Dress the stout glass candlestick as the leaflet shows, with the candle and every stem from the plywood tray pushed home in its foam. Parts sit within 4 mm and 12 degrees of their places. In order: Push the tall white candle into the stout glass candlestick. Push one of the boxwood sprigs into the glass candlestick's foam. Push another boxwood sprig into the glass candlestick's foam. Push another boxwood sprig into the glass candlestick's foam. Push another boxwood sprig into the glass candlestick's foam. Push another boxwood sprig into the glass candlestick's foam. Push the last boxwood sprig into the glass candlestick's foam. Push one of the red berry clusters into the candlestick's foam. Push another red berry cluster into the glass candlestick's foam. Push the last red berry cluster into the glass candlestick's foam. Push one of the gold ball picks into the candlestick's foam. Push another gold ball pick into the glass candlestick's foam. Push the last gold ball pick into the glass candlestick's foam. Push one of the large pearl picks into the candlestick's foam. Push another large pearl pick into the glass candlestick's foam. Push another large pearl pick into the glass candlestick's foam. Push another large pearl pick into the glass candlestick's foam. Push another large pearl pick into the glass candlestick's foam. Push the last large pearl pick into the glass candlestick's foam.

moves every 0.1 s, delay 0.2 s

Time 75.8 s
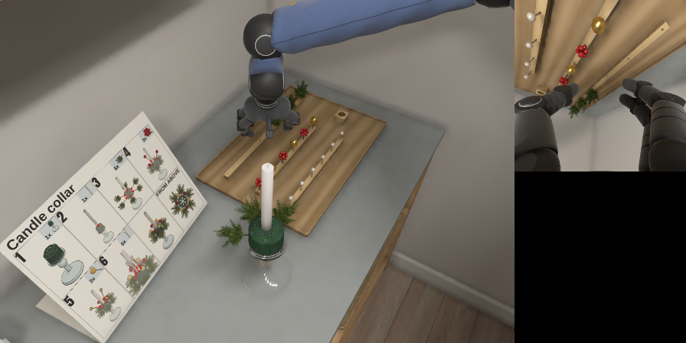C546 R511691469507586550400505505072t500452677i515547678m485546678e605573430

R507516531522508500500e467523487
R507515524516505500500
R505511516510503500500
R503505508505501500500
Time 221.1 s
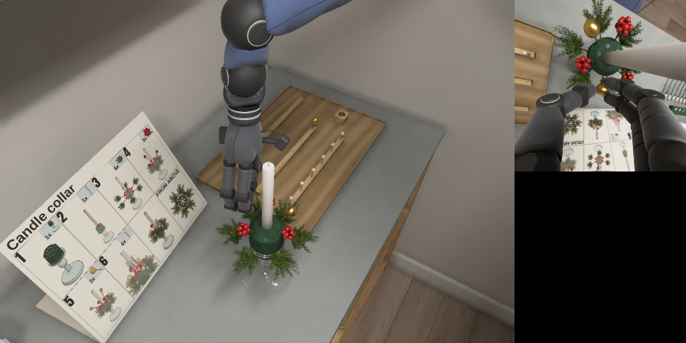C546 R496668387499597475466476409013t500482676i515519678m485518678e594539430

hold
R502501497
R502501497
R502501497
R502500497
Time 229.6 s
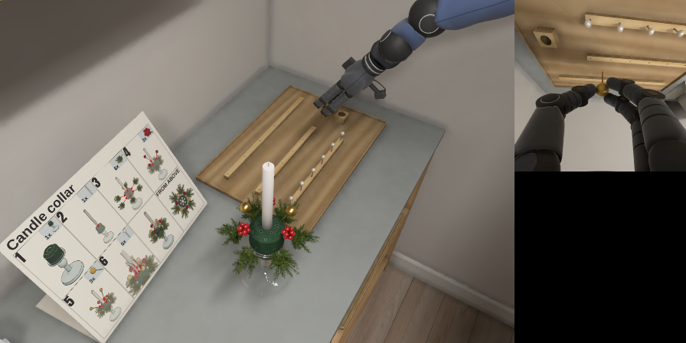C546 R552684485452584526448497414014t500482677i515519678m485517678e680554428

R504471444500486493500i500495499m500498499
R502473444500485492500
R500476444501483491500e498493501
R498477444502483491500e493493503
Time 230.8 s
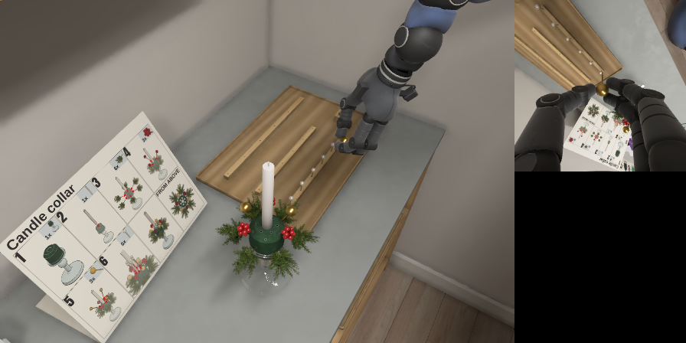C546 R550655416471595511519517403014t500482677i515519678m485517678e678544428

R481491447508481493500e436484510
R480491449509482494500
R479493451509483495500i500496499
R479496454508484495500t500503499i500497499m500499500
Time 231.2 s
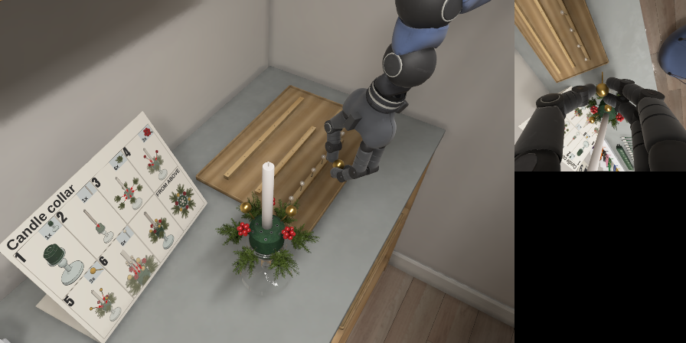C546 R542651394476596515547525416014t500482677i515519678m485517678e653537434

R477497456507486496500
R476499458507487497500
R476500460507487497500
R473503462507488497500
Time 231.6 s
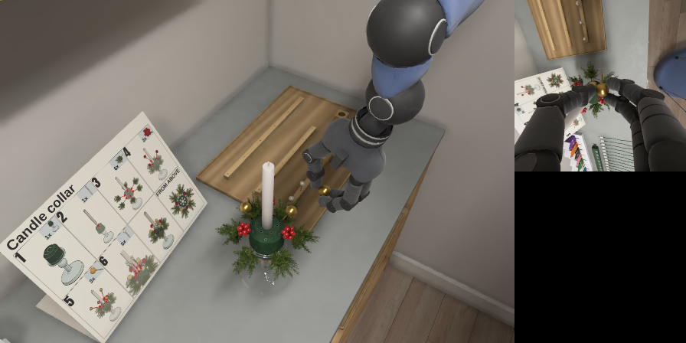C546 R532650376478595522567531432014t500482677i515519678m485517678e620532434

R469505462506489497500e428498477
R467508465506491498500e431494473
R468512471505492499500e440488471
R470515480504494499500e452487473
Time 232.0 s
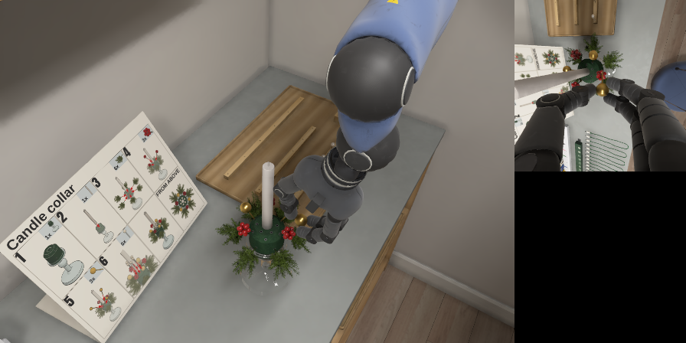C546 R519652361478594527579533448014t500482677i515519678m485517678e586530426

R476517491e473498485
R484519500500498500500i500496499m500498499e494511498
R493518509
R498513511
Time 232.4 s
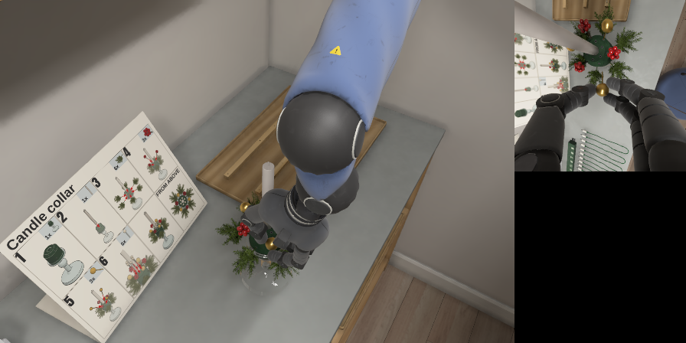C546 R507659355478593530583534455014t500482677i515519678m485517678e563525415

R500505506
Ri500497499m500499500
hold
hold
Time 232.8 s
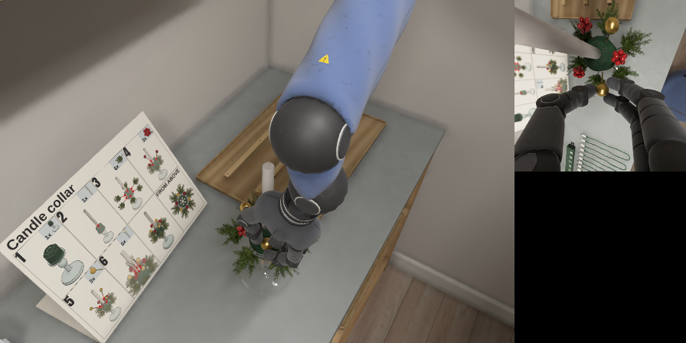C546 R506665359477593529583534456014t500482677i515519678m485517678e565530416

R500499498
hold
R501500499
hold
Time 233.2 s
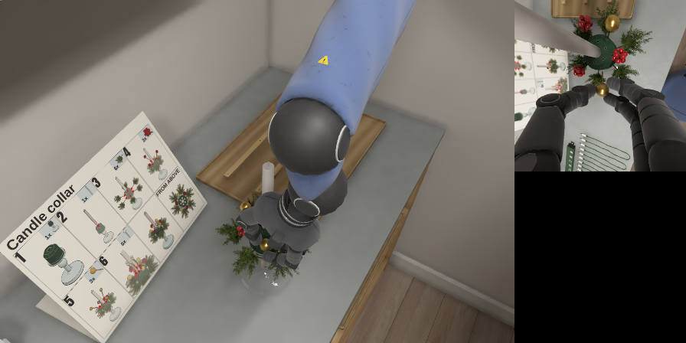C546 R505665358477593529583534456014t500482677i515520678m485517678e565530416

hold
hold
R500499500501501500500
R499499502501502499500
R499499502501502498500
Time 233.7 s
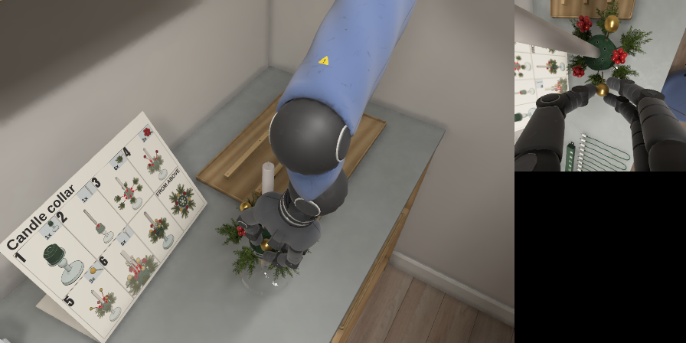C546 R505665358477593529583534456014t500482677i515520678m485517678e565530417

R499499502501501498500
R499501501
R499503500
R499503500
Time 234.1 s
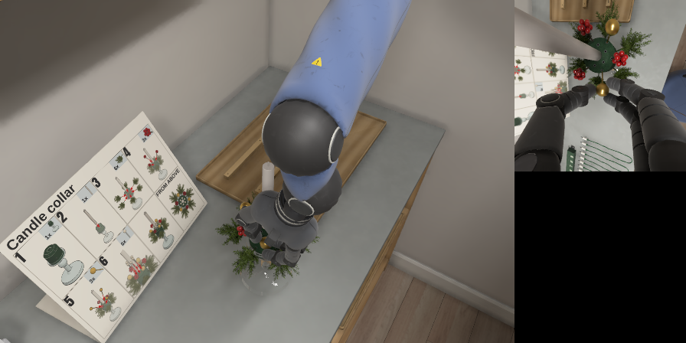C546 R505665360480593531583533454014t500482677i515520678m485517678e563530416

R499503500
R500502500
R501502501
R502502503
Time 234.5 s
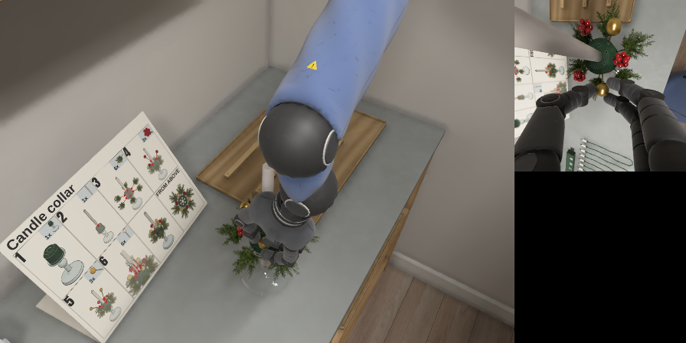C546 R504667361480593531583533454014t500482677i515520678m485517678e563531416

R502504504
R501504504
R501502502
R501500500
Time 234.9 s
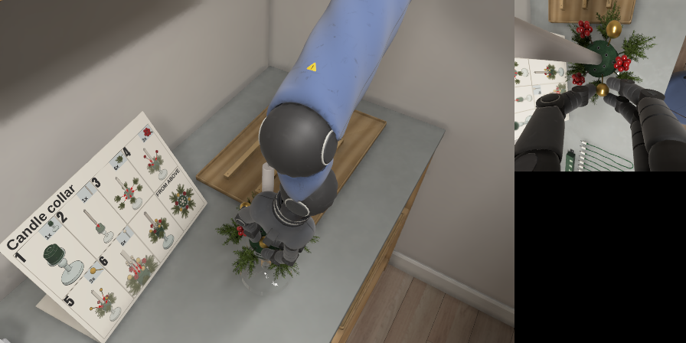C546 R505669362480593531583533454014t500482677i515520679m485517678e565533417

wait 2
Rt500502499m500498499
R500498498t500501500i500498500m500499500
Rt500499500i500501500m500501500
R501496497t500498500i500502500m500502500
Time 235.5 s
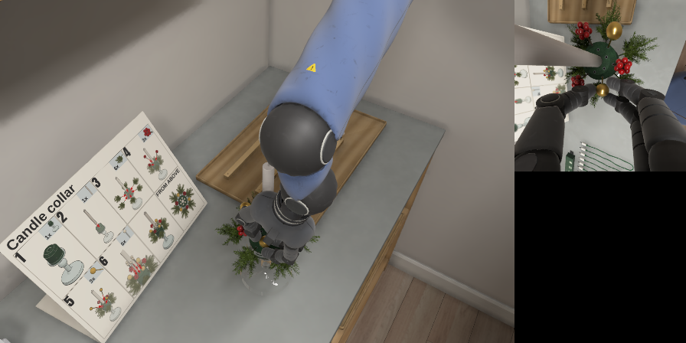C546 R505669363480593531583533454015t500481677i515520679m485517678e566533417

R502489495t500497500i500503500m500503500
R505481492500501500500t500496500i500504500m500504500
R514477491500502500500t500495500i500503500m500504500e505484501
R523477491499505501500t500497500i500501500e511483504
R531479493497510503500i500500499e517480506
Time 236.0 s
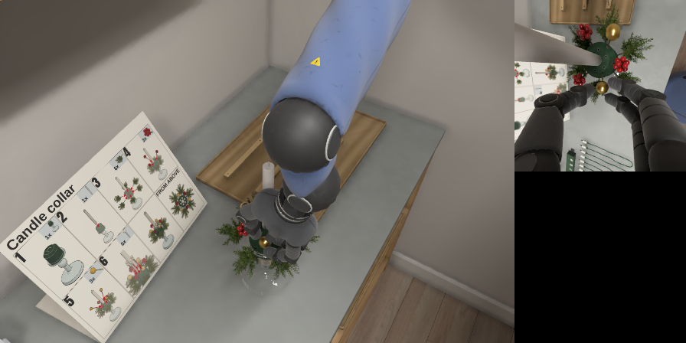C546 R506666362480593531582533454020t500478677i515523679m485520678e566531417

R535481497495516504500m500501500e522472506
R537483503493521505500e531476510
R537487508492525506500e543489518
R534493515492527506500e552501523
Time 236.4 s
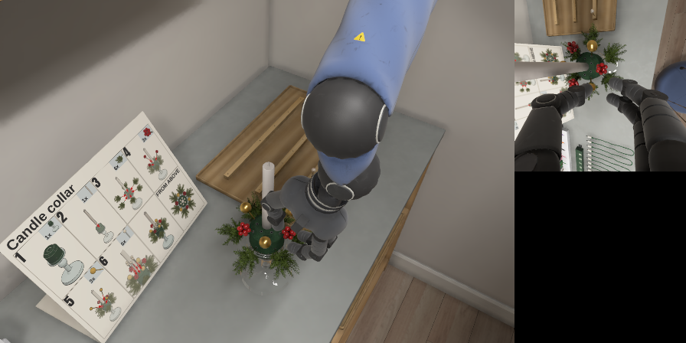C546 R518657360480593530573535442025t500475677i515523678m485523678e571520418

R529499521492528506500e557508524
R524504524492528506500e558512522
R518507526492529507500e560518521
R513510527493530507500e557526519
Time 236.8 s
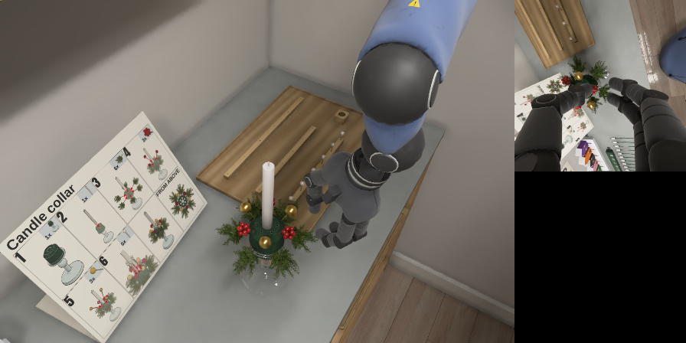C546 R533654366481595527541532415025t500475677i515524678m485523678e590519425

R510511527493530506500
R507513527493530506500
R504514527493530507500
R503515526494530507500e537516506
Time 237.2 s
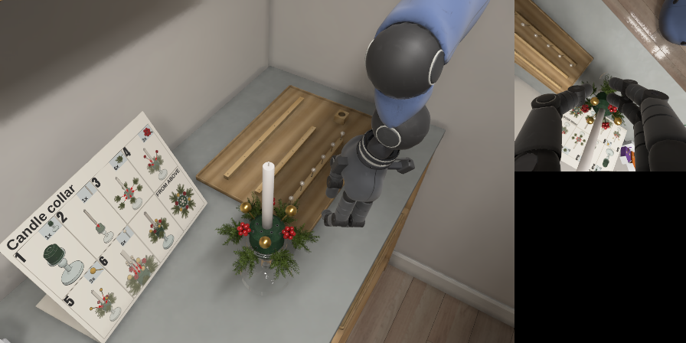C546 R539658378483596524497524403025t500475677i515524678m485523678e612527432

R502515525494530507500e531513504
R500516526494531507500
R499516526494531506500
R499517525495531506500
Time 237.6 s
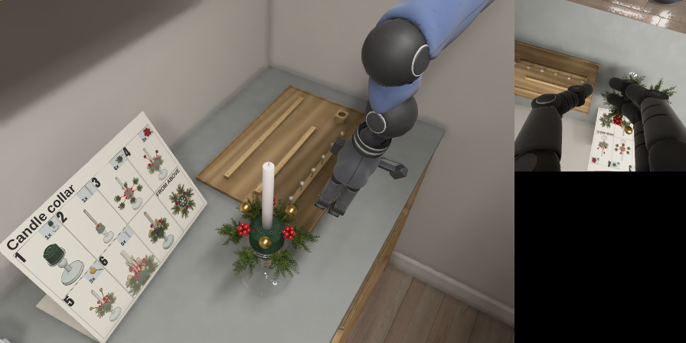C546 R541666390484596522453512413025t500475677i515524678m485523678e626533435

R498517525495530507500e516515502
R496518525496530507500e513513501
R496518525496529506500e508513501
R497516521497524505500e507514501
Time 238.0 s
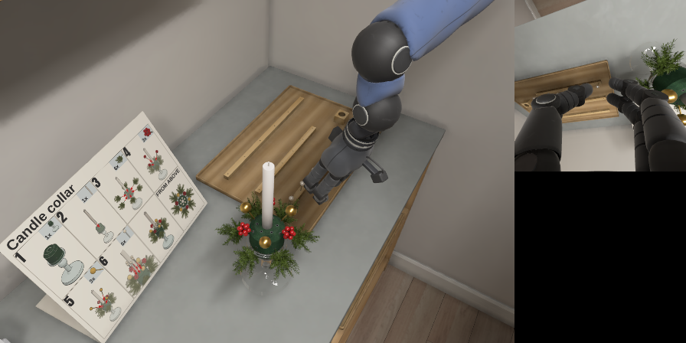C546 R541674401485596522418500443025t500475677i515524678m485523678e632539435

R496512517498519504500e506511500
R497511514498517504500e504510501
R498510513498515504500e504507501
R499505508499509502500e504505500
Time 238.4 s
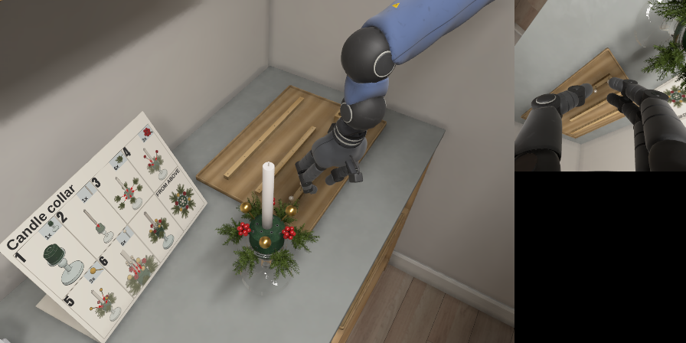C546 R539681411487596523403492477025t500475677i515524678m485523678e634544436

R499500501500503501500
hold
hold
hold
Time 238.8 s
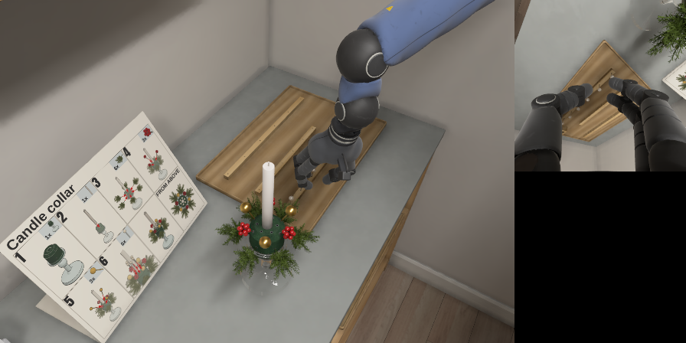C546 R538684415487596523401488492025t500475677i515524678m485523678e634545436

hold
hold
R500498499
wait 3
Rt500497501i500503501m500504501
Rt500481505i500519505m500520505
Rt500461506i500543506m500540506
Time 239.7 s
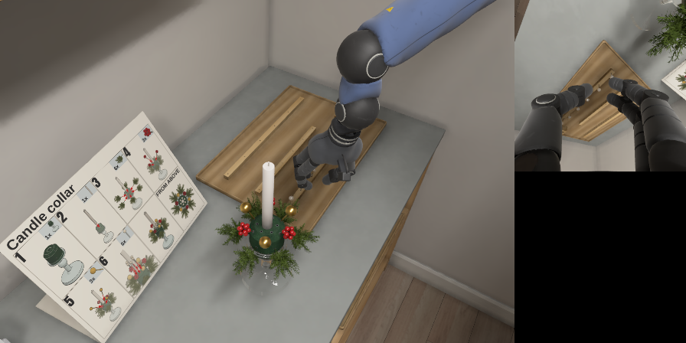C546 R538684415487596523401488491025t500475677i515524678m485523678e634546436

Rt500445501i500553501m500558500
Rt500449495i500549495m500546496
Rt500468494i500531494m500532494
Rt500485495m500514496
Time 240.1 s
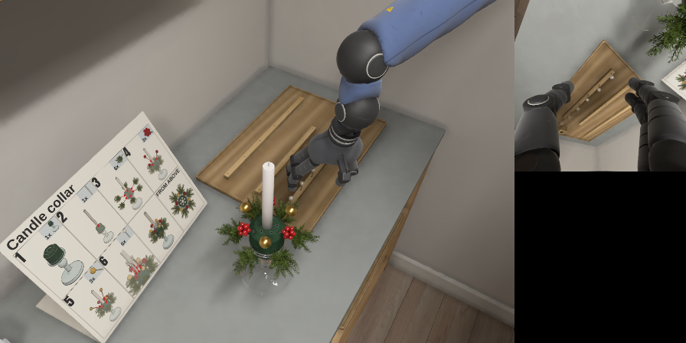C546 R538684415487596523401488491115t500431683i515568684m485569684e634546436

hold
hold
R500500500500502500500t500508500i500492500m500493500
R499501502500503500500t500512500i500488500m500489500
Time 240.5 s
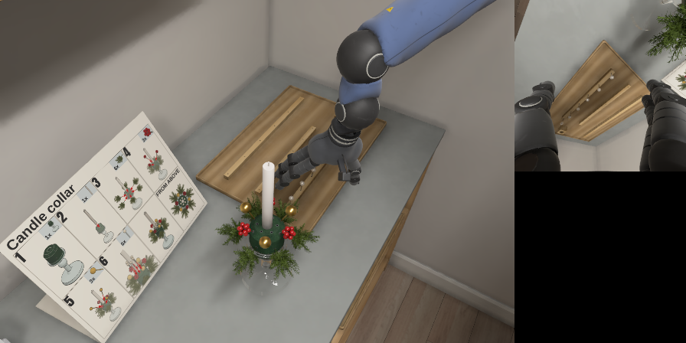C546 R538684415487596523401488491152t500409677i515591678m485590679e634546436

R499502503500504501500m500489499
R499502503500504501500t500509499i500491499m500490499
R499502503500504501500t500507499i500490499m500490499
R499502503500504501500t500506500i500489500m500488500
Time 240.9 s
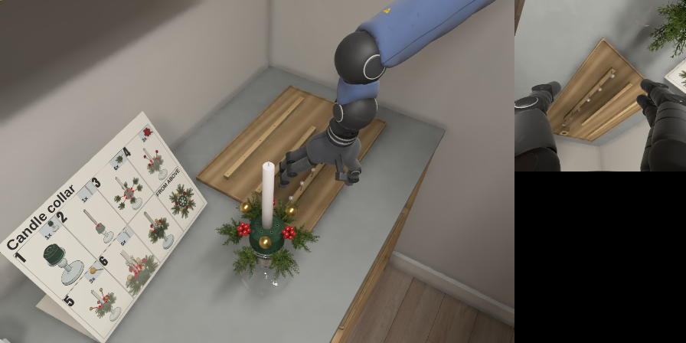C546 R538686417487596523401488496136t500420677i515579679m485578678e634546436

R499502503500504501500t500506500i500489500m500488500
R499502503500504501500t500507500i500488500m500488500
R499502502499504501500t500507500i500489500m500488500
R499503502499504501500t500508500i500489500m500488500
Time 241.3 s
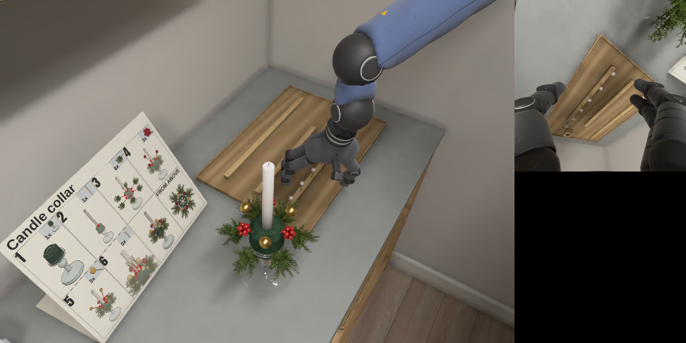C546 R537687419487596524401486502115t500428677i515566678m485565678e633547436

R499503503500504501500t500508500i500488500m500488500
R499502503500504501500t500509500i500488499m500488496
R499502503500504501500t500509500i500488494m500488491
R499502503500504501500t500509500i500488488m500487485
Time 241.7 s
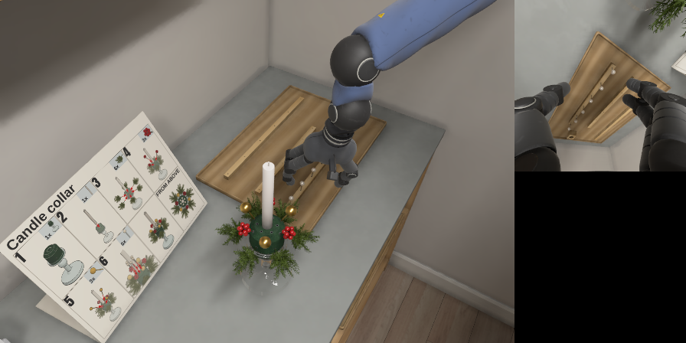C546 R537689420488596524401485508092t500437677i515552678m485551678e633549436

R499503503500504501500t500509500i500487484m500488486
R499504504500504501500t500510497i500489487m500489490
R499504505500504501500t500512491i500490493m500490496e499502500
R499505505500504501500t500512486i500490498m500491499e497501499
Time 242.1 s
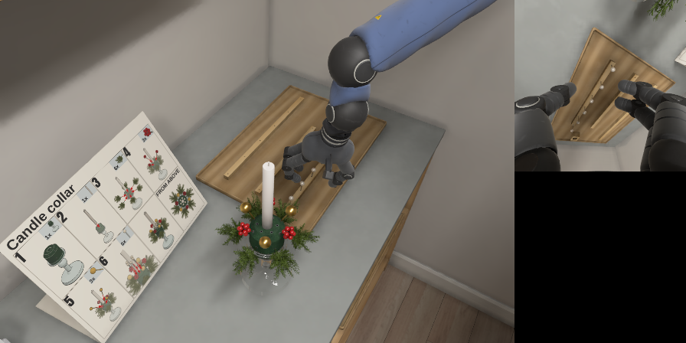C546 R536691422488596524402484514064t500448677i515536665m485534663e633550436

R498505505500504501500t500512485i500487500m500488500e498502501
R498504505499505501500t500510490i500489500m500495500e500505500
R498504505499505501500t500508495i500494500m500495500
R498505505500505501500t500507499i500497500m500497500
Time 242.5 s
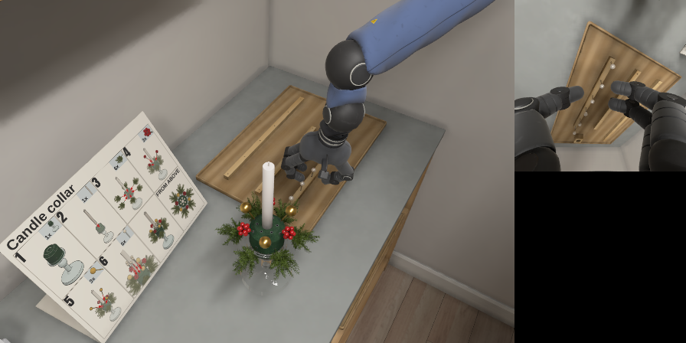C546 R536694425488596525404483521036t500464662i515523661m485522660e632550436

R498505504500504501500t500506500i500499500
R498505503500504501500t500505500
R499503503t500507500
R499502502500502500500t500506500
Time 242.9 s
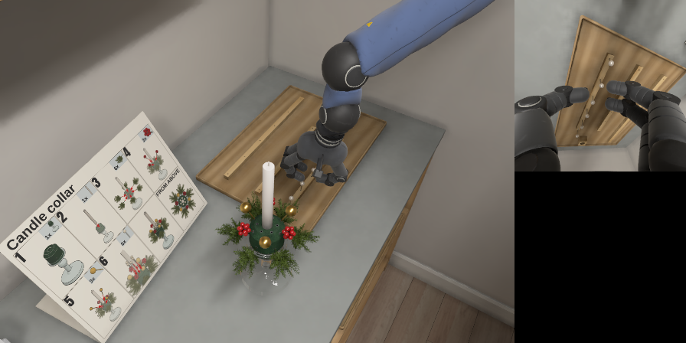C546 R535697428489596525406482527024t500472659i515519661m485519660e631552436

R499502501500502500500t500506500
R499503501t500501499i500498499m500499499
R500503501500502501500t500501499i500497499m500498499
R500503501t500501500i500500499m500499500
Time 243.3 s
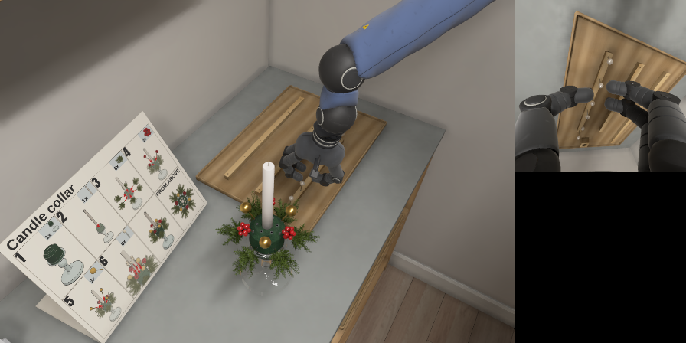C546 R534698429489596525407481530017t500479659i515518661m485518660e630553436

R500502501500502500500i500501500m500501500
R499502501m500501500
Rm500501500
hold
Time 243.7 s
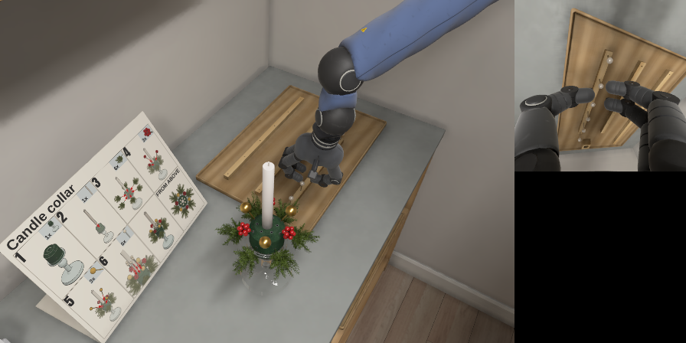C546 R534700430489596525408481533015t500480659i515518660m485518660e629554435

R500498499
hold
R500499499e499499500
R500503500e498500500
R499508501e495504499
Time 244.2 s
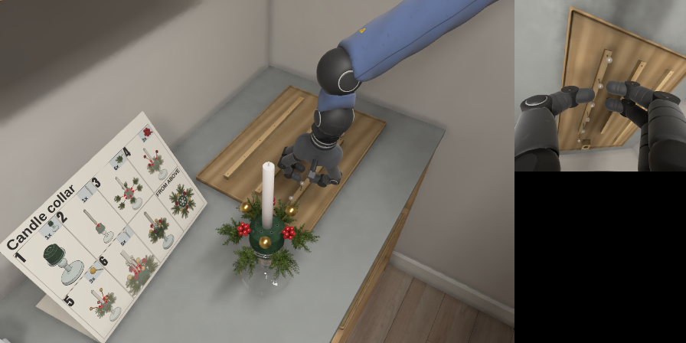C546 R534701431489596525408481533015t500480659i515518660m485518660e629555435

R499517503500501500500e494511499
R497521506e491513498
R497522506
R498519504
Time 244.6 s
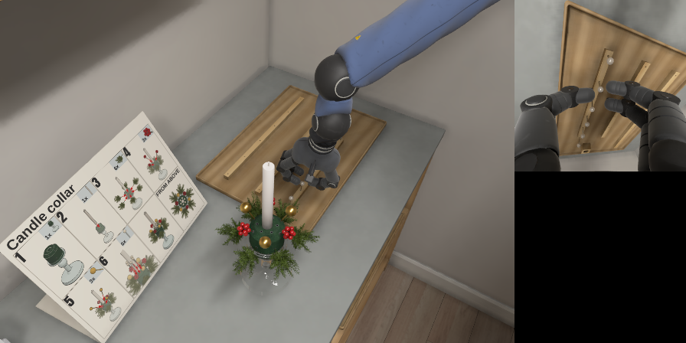C546 R533706432490596525408481534016t500480659i515518660m485518660e626556435

R499512502
R500505500
R500501500
hold
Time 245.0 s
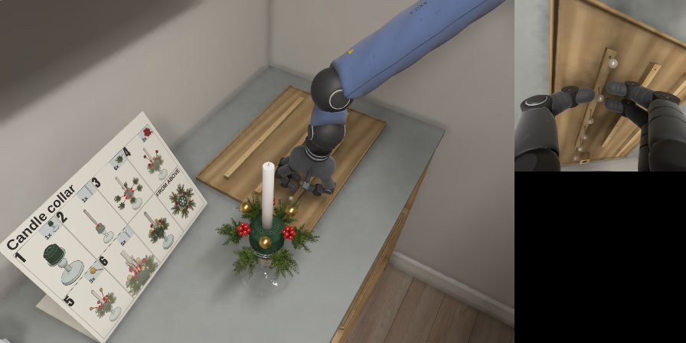C546 R532714435490596525408481534016t500480659i515518660m485518660e623561435

hold
hold
R500498498
R499497497
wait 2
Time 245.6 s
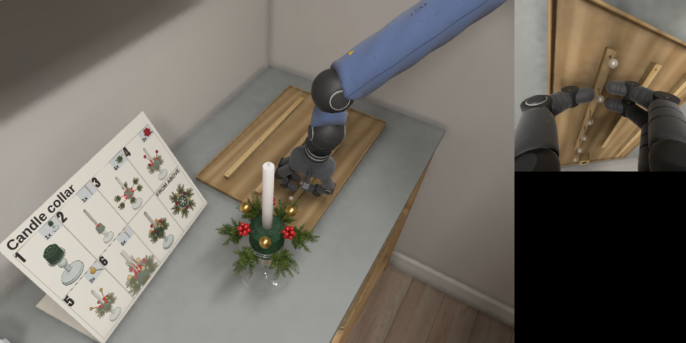C546 R532714435489596525408481534016t500480659i515518660m485518660e623561435

hold
Rt500505499i500495500m500495500
hold
Rt500505500
Rt500504500i500495500m500495500
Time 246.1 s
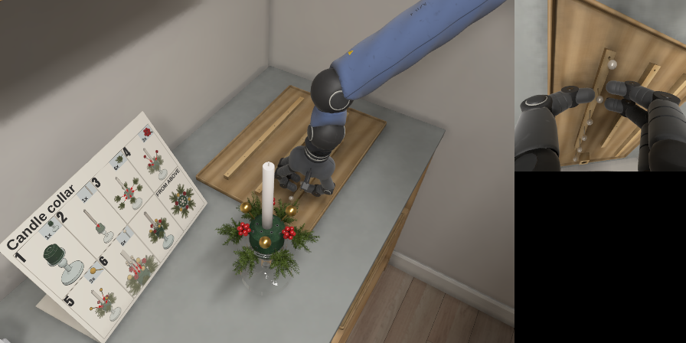C546 R532714434489596525408481534014t500481659i515517660m485518660e623561435

Ri500495500m500495500
Rt500498500i500495500m500501500
Rt500499500i500498500m500499500
Rt500502499m500498499
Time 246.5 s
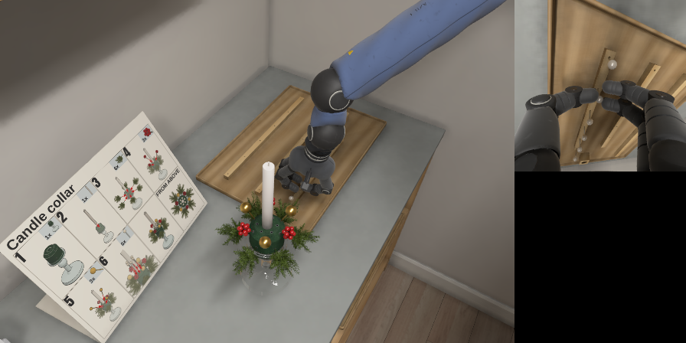C546 R532714434489596525408481534004t500486659i515511660m485513661e623561435

Rm500497499
Rt500503499i500500499m500497499
R500497499t500503499
R500496499
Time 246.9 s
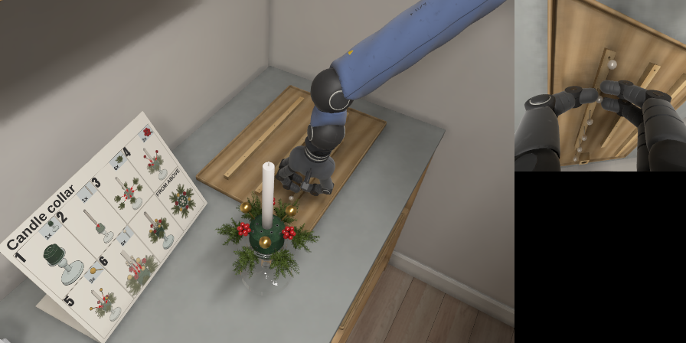C546 R532714434489596525408481534003t500486659i515509660m485513660e623561435

R501492499m500496499
R501488498
R500484499
R501481499e502489501
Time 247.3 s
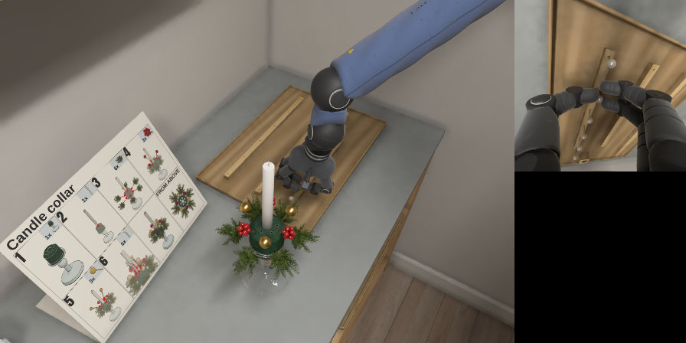C546 R532713434489596525408481534002t500486659i515509659m485513661e624560435

R501482498e502490501
R500485499
R500491499
R499495499
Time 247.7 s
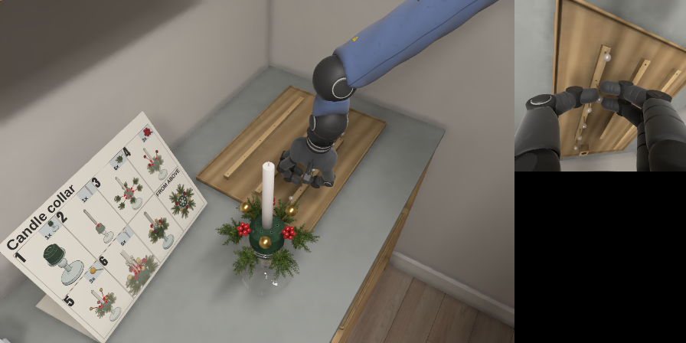C546 R532706434489596525408481534002t500486659i515509659m485512661e626556435

R500498498
R500498498
hold
R503494496
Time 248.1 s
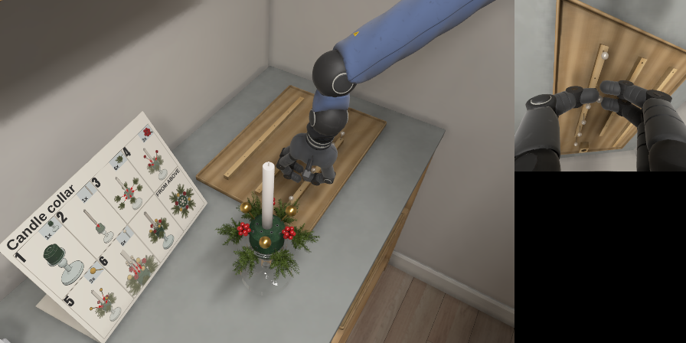C546 R532704434489596525408481534002t500486659i515509659m485512661e626555435

R507488491
R513482483500499500500
R520479473500498499500
R525477462500496499500e519491501
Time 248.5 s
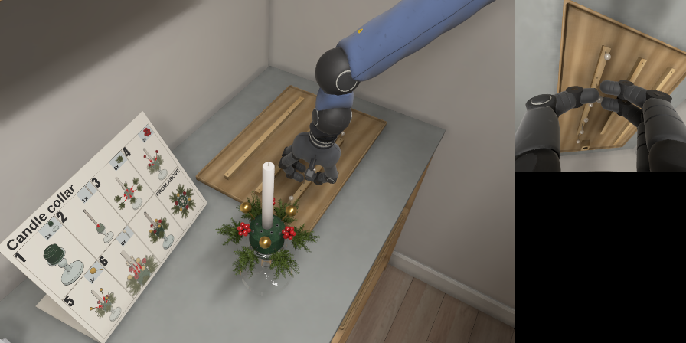C546 R534701432489596525408481534002t500486659i515509659m485512661e628555435

R524475453499494499500e515488500
R521473448499492498500
R516472446500491497500
R509472444500490496500
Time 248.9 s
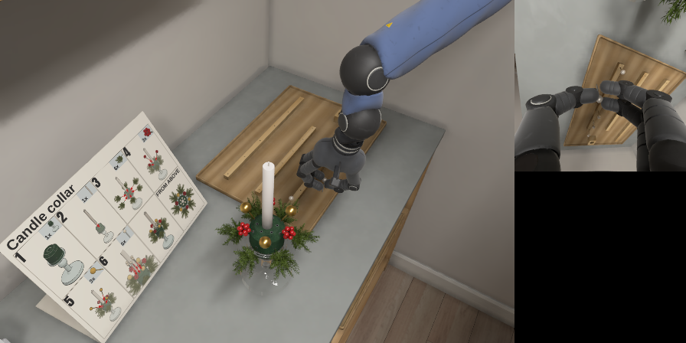C546 R543691415488596524405482527002t500486659i515509659m485512661e636550436

R501471444501490496500e468488499
R493469445502490496500e450483498
R485469447503490495500e436481493
R477469450504491495500e427480489
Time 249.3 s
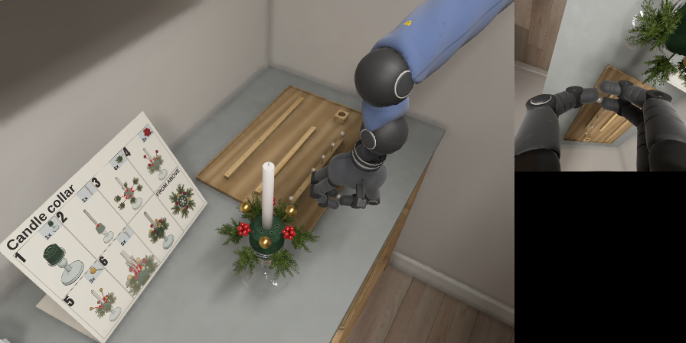C546 R546680392488597523402485512002t500486659i515509659m485512661e630546436

R472472455504492496500e425481483
R466472459504494497500m500496497e427477479
R462475463504495497500
R456473468503496497500
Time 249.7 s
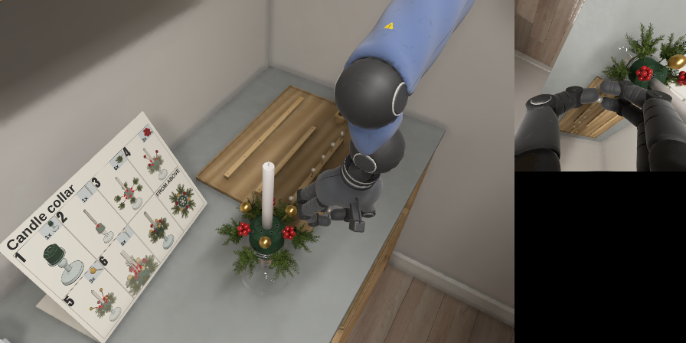C546 R535667373490596527401490499002t500486659i515509659m485512661e600537431

R453478473e448473472
R451481479e455461470
R453487487e464462472
R459493495e477477481
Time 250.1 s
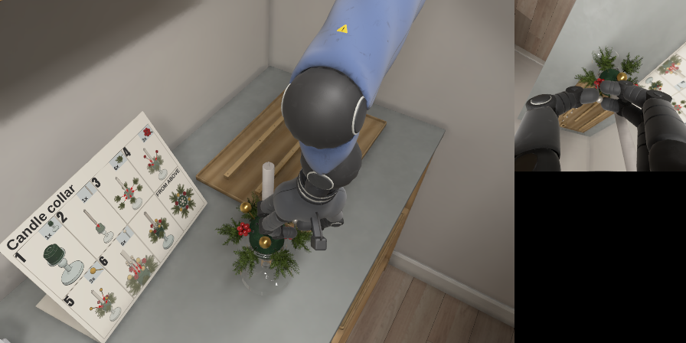C546 R516657362491595530400493494002t500486659i515509659m485512660e571527420

R470501503e491495493
R481508511e501509503
R494516516e509515510
R503520518e512517512
